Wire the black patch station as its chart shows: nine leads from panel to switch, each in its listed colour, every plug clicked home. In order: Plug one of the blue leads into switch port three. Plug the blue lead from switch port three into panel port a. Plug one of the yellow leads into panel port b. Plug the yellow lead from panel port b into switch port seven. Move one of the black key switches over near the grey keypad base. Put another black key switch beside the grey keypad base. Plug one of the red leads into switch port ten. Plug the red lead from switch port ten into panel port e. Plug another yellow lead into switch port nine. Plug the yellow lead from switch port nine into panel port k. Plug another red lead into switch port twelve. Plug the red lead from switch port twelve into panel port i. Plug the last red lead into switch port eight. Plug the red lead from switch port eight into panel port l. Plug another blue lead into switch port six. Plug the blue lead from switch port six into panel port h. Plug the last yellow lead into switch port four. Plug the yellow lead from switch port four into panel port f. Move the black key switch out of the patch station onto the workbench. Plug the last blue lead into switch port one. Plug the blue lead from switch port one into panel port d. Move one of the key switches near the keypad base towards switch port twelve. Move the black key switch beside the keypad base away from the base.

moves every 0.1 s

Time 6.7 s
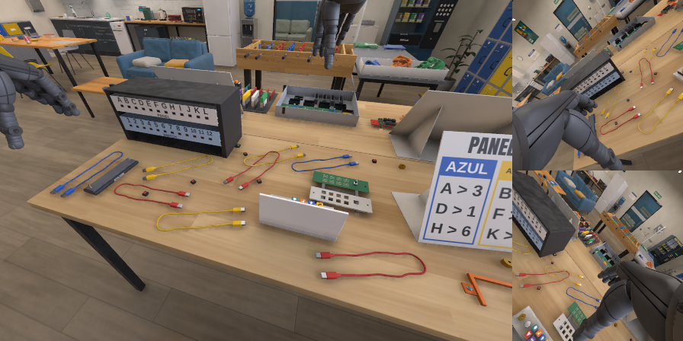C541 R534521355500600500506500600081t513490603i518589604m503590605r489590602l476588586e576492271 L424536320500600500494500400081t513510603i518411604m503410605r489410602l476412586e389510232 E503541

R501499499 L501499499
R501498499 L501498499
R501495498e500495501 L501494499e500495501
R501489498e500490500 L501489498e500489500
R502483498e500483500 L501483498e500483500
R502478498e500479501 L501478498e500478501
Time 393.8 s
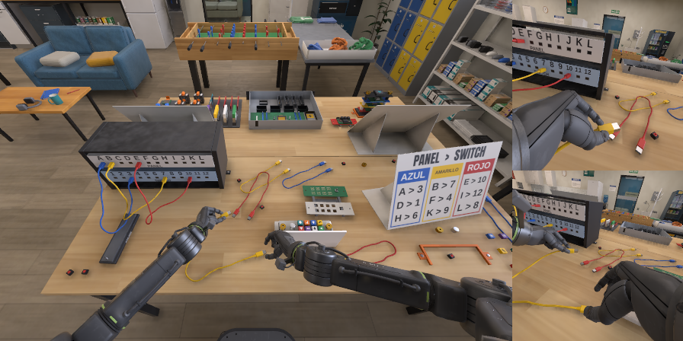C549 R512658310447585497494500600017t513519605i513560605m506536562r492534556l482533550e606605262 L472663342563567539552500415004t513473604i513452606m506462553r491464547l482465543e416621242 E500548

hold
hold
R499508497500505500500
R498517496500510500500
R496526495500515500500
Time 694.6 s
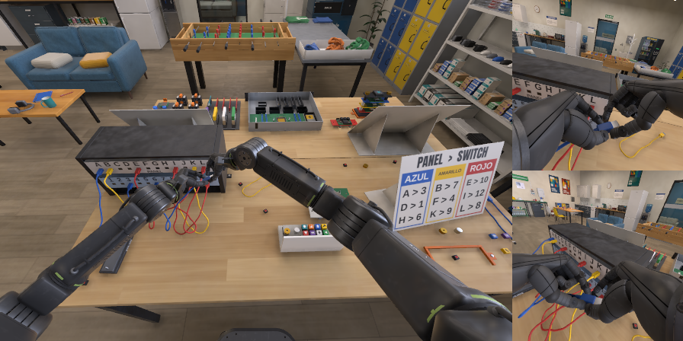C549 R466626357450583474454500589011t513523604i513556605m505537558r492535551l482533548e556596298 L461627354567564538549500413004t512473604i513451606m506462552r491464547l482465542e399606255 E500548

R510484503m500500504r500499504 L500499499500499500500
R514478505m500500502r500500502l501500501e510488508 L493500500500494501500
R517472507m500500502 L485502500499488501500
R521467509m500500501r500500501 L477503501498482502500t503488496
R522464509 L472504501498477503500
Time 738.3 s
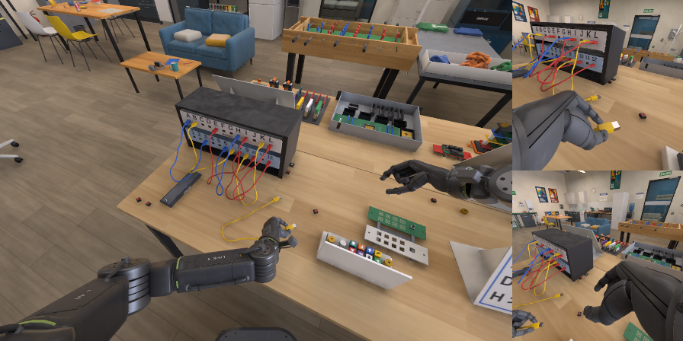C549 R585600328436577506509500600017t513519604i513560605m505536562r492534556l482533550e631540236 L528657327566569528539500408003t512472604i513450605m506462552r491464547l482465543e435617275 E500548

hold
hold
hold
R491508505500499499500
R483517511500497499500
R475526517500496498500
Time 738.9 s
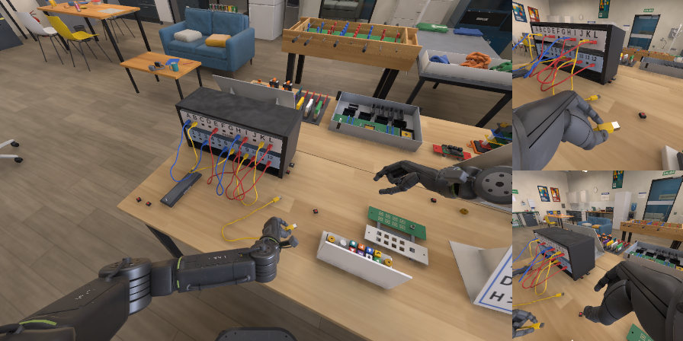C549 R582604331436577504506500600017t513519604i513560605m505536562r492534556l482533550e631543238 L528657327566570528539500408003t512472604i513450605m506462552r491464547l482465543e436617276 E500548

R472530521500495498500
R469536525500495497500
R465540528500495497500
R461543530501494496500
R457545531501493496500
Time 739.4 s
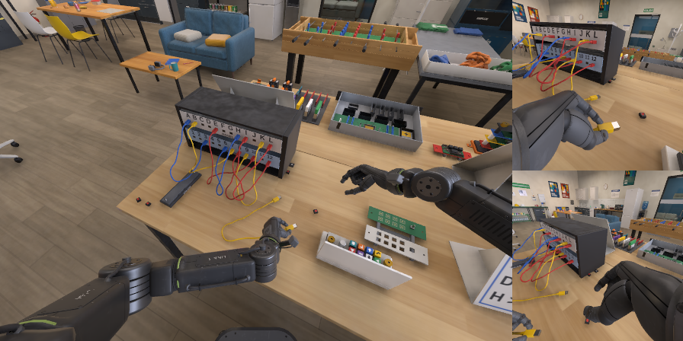C549 R567621342439579498498500600017t513519604i513560605m505536562r492534556l482533550e626577250 L528657327566570528539500408003t512472604i513450605m506462552r491464547l482465543e436617275 E500548

R456546532501493496500e464553541
R455546532501493496500
R456546532501493496500
R457546531501492496500
R460543529501493496500
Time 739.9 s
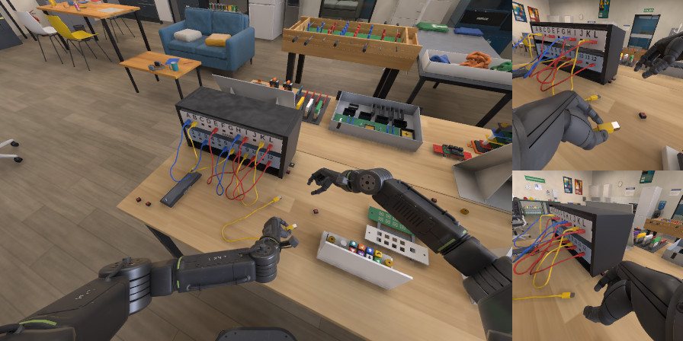C549 R549642356443582492486500599017t513519604i513560605m505536562r492534556l482533550e609597267 L529656326566570528539500408003t512472604i513450605m506462552r491464547l482465543e436617275 E500548

R464539526501494496500
R469533522501495497500
R474528519501496497500
R477525516502496497500
R480521515502497498500
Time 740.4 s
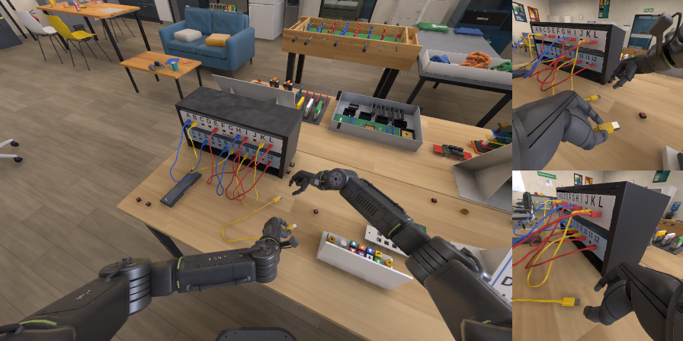C549 R537656366447584488479500598017t513519604i513560605m505536562r492534556l482533550e592604279 L529656326566570528539500408003t512472604i513450605m506462552r491464547l482465543e436617275 E500548

R487514509501498498500
R494506504
hold
hold
R500499499
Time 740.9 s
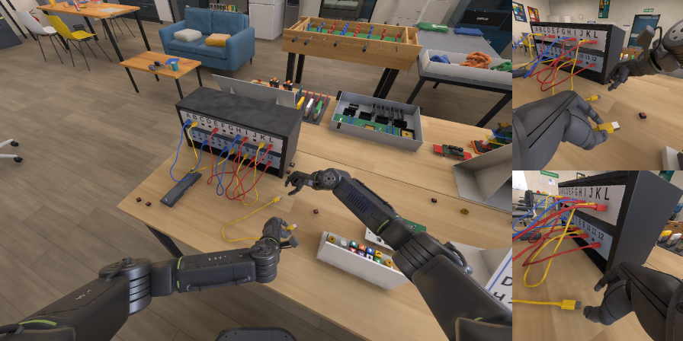C549 R535658368449585488478500597017t513519604i513560605m505536562r492534556l482533550e587604282 L529656326566569528539500408003t512472604i513450605m506462552r491464547l482465543e436617275 E500548

R498500499500499500500
R490505497501495499500
R482512495501490498500
R477518493501487498500
R476521493501487498500
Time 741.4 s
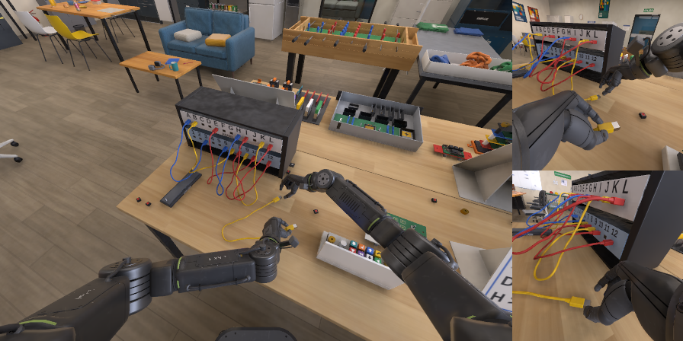C549 R529663366452586483466500594017t513519604i513560605m505536562r492534556l482533550e583605284 L529656326566570528539500408003t512472604i513450605m506462552r491464547l482465543e436617275 E500548

R482519494501490498500
R489516495
R495510497
hold
hold
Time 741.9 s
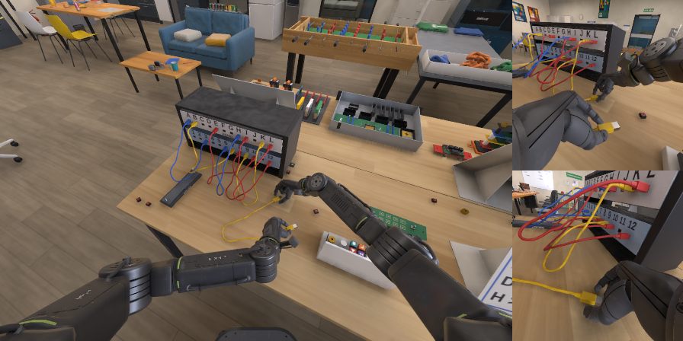C549 R525669365454587480460500592017t513519604i513560605m505536562r492534556l482533550e576606286 L529656326566569528539500408003t512472604i513450605m506462552r491464547l482465543e436617275 E500548

Rt500503500i500497500
Rt500505500i500495500
Ri500495500
Rt500504500i500494500
R500499498t499504500i500494500
Ri500494500
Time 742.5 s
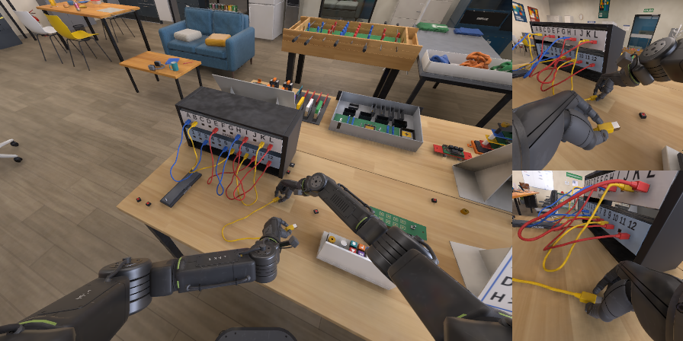C549 R525669365454587480460500592007t513525604i513553606m505536562r492534556l482533550e576606286 L529656326566569528539500408003t512472604i513450605m506462552r491464547l482465543e436617275 E500548

Rt500504500i501494500
Rt500504500
Rt501504499i501495498
Rt501510497i502489496m500500498r500500498l500501499
Rt502516494i503484493m500500497l500500498
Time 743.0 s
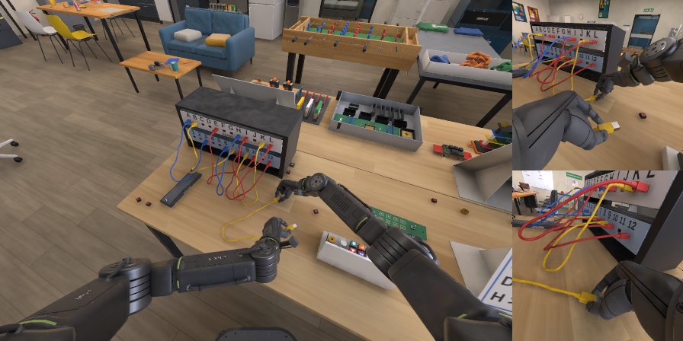C549 R526669365454587480460500592004t513527605i514549606m505536562r492534555l482533549e576607286 L529656326566569528539500408003t512472604i513450605m506462552r491464547l482465543e436617275 E500548

Ri502484493r500500497
Rt501516494i501483493m500500497l501500498
Rt502516494m500500497r500500498l501500498
Rr500500498
Rm500500497r500500498l500500498
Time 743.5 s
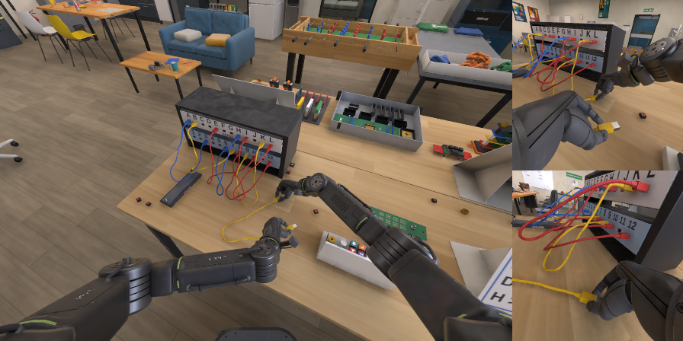C549 R526669365454587480460500592002t513528604i513549605m505536557r492533551l483533546e576607286 L529656326566569528539500408003t512472604i513450605m506462552r491464547l482465543e436617275 E500548

hold
Rm500500497r500500498l500500498
hold
hold
Rm500501499r500501498l500501499
hold
R500498500
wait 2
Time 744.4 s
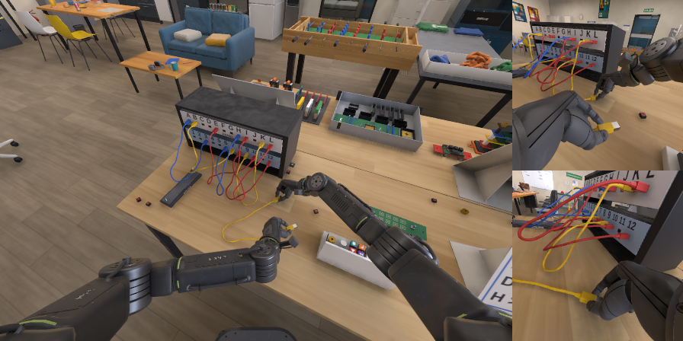C549 R526669365454587480460500592003t513528604i513549605m506537553r492534548l482534543e576606286 L529656326566569528539500408003t512472604i513450605m506462552r491464547l482465543e436617275 E500548

R500499499r499501499l500501499
hold
hold
R501495499 L497487499501500498500
R503491500 L495475499502500497500
R504486499 L490467500502500496500
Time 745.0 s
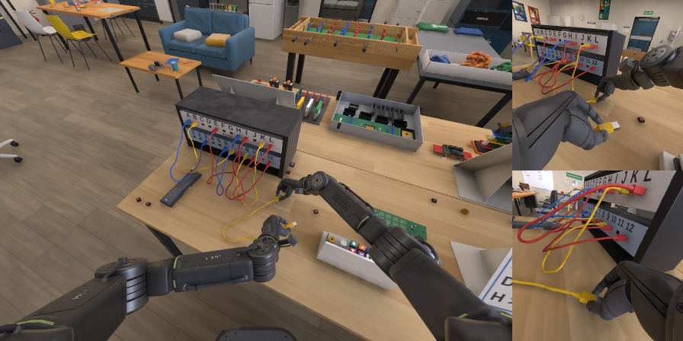C549 R526667365454587480460500592003t513528604i513549605m506538553r491535547l482535542e577606286 L528651326568568529539500408003t512472604i513450605m506462552r491464547l482465543e435617275 E500548

R505483498499501501500 L487466500502500496500e481491505
R506480496 L483467501502500495500e478489505
R507478495499503502500 L480469502502500495500
R507476494499504502500 L477470503502500495500
R505474494499504503500 L474471503502499496500
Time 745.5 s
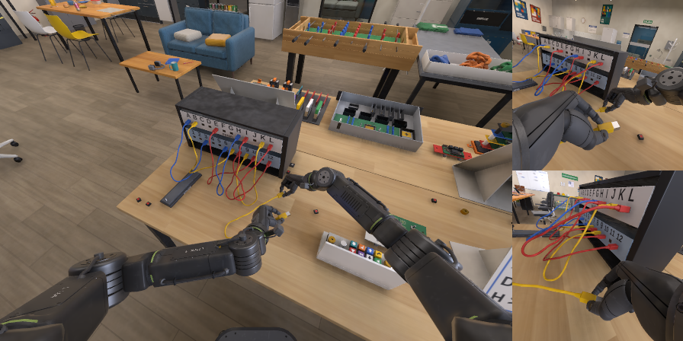C549 R529658364452586481464500593003t513528604i513549605m506538553r491535547l482535542e584605283 L520637327572562531539500408003t512472604i513450605m506462552r491464547l482465543e425613276 E500548

R502473492500504502500 L468471503502497496500e470487498
R498473490500504501500e520493494 L461471505502495496500e467485495
R495473486500504500500 L453472506502492496500e463483491
R492472483500504500500 L447474507502490496500e461482487
R490472479500504500500 L444476508503489496500e461480485
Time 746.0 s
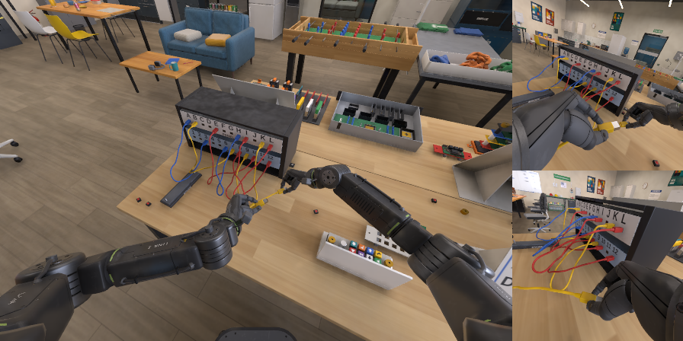C549 R528647359450585484470500595003t513528604i513549605m506538553r491535547l482535542e593602280 L501625330572557540548500413003t512472604i513450605m506462552r491464547l482465543e410606273 E500548

R488472475500504501500 L443479508502488497500e463479484
R486472473500504501500 L445482509502487498500e467479484
R485472473500504501500 L447486509501487499500e471479485
R484473473499504500500 L449489509501488500500e474479485
R482473474499503500500 L450490508500488500500e476479486
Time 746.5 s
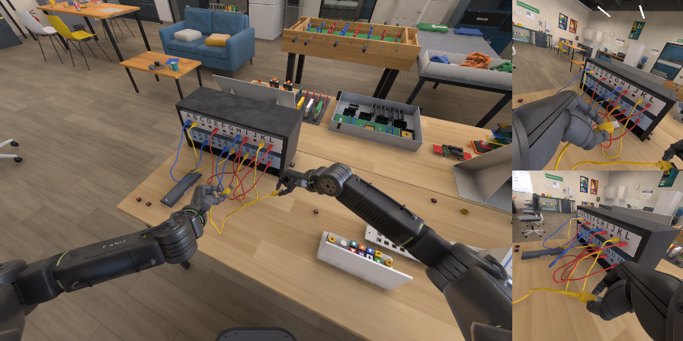C549 R522635348449585488476500597003t513528604i513549605m506538553r491535547l482535542e600602275 L477618335565554553564500423003t512472604i513450605m506462552r491464547l482465543e395597266 E500548

R478473474500503500500 L450491509500487500500e478479486
R475474473500503500500 L450492509500486500500e480479487
R471474473500503501500 L450493509500486500500
R468474473500503501500 L450494508500485501500
R464474472 L451496508500485501500
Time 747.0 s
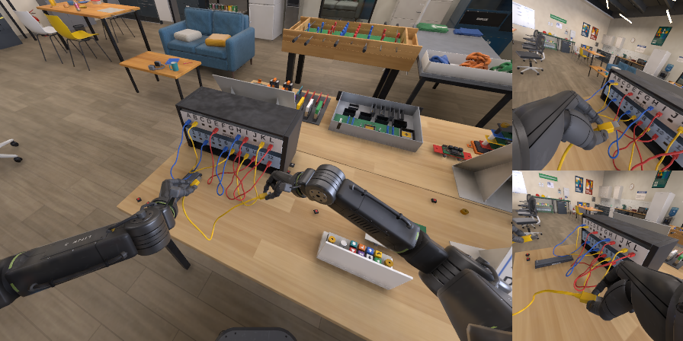C549 R510623337448585490481500598003t513528604i513549605m506538553r491535547l482535542e598604274 L454615340552555565578500438003t512472604i513450605m506462552r491464547l482465543e386587260 E500548

R464476473500502500500 L454497508500485500500
R474483480 L468497506501489500500
L483498502
hold
R501499499 L501500499
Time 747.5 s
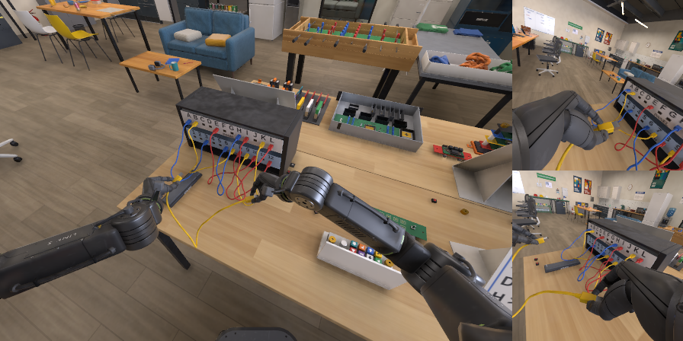C549 R501618331448585491482500598003t513528604i513549605m506538553r491535547l482535542e591607277 L443615342544554572585500447003t512472604i513450605m506462552r491464547l482465543e383583256 E500548

hold
hold
hold
B500502496
B501507486
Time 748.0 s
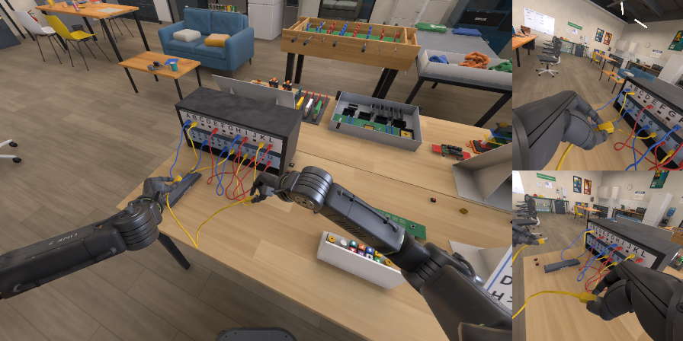C549 R501618331448585491482500598003t513528604i513549605m506538553r491535547l482535542e591607278 L443615342544554572585500447003t512472604i513450605m506462552r491464547l482465543e383584256 E500548

B503514471
B505521456
L498500500 B506527444
B507531435
B508534430
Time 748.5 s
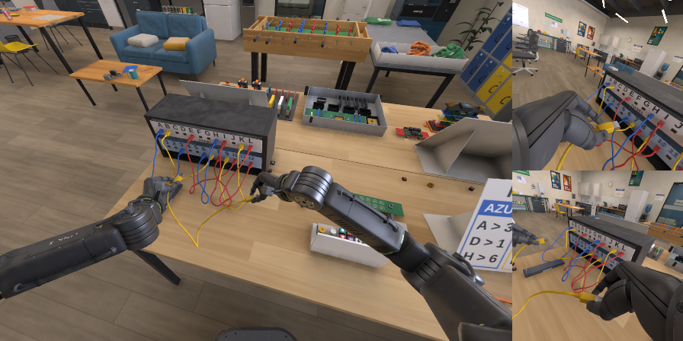C549 R501618332448585491482500598003t513528604i513549605m506538553r491535547l482535542e591606279 L444615343544554572585500447003t512472604i513450605m506462552r491464547l482465543e384584253 E500548

B508534428
B508533431
B507530437
B506525447
B505519460
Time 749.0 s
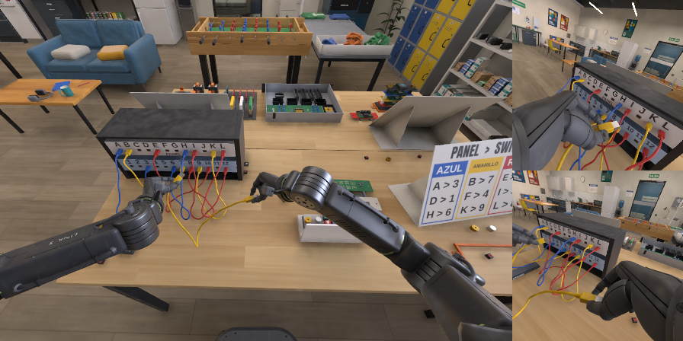C549 R502618331448585491482500598003t513528604i513549605m506538553r491535547l482535542e592606278 L444615342544554571585500447003t512472604i513450605m506462552r491464547l482465543e385584254 E500548

R503499498 B503512474
hold
hold
hold
hold
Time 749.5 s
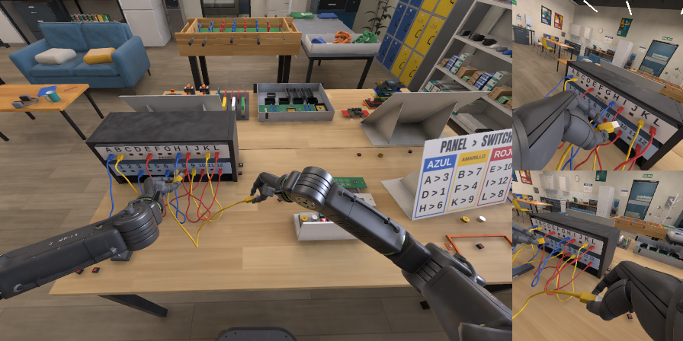C549 R501618331448585491482500598003t513528604i513549605m506538553r491535547l482535542e591606277 L444615342544554572585500447003t512472604i513450605m506462552r491464547l482465543e383584257 E500548

hold
hold
hold
hold
hold
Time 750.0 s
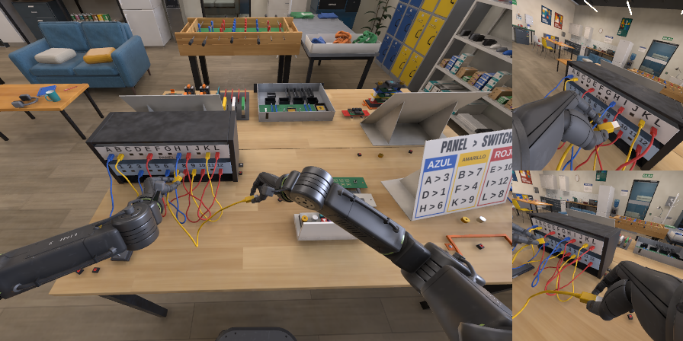C549 R501618331448585491482500598003t513528604i513549605m506538553r491535547l482535542e591606277 L444615342544554572585500447003t512472604i513450605m506462552r491464547l482465543e383583256 E500548

hold
hold
hold
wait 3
R493501500500501500500 L484500500499496501500
R485502501500502500500 L468500501497491502500
